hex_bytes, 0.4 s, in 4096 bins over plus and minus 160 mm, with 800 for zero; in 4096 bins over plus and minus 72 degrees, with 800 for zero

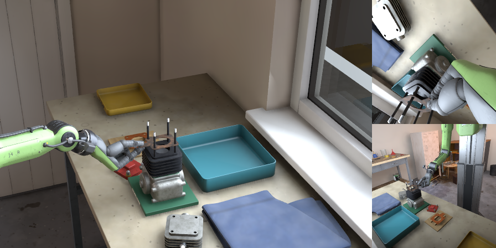R -114 872 1333, 85 -7 53, 6 100 4, 0, tips 15 40 124, 17 51 126, 6 44 64, -10 42 57. Base. Camera 1039, 0 52 86, 100 -1 0

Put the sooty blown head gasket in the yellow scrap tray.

7FF7AD803800800800FFF8158847B58217887A680080D7EE80080A7F1800800800
